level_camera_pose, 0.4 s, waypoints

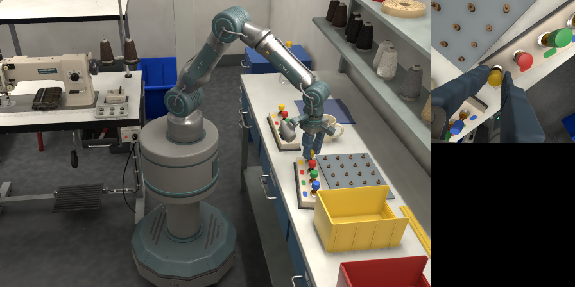R 335 946 1323, 0 100 0, -82 0 -58, 28. Camera 1025, 0 56 83, 100 0 0
R584736581500600500418500442028

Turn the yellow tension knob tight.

R585737580500600499432499427014
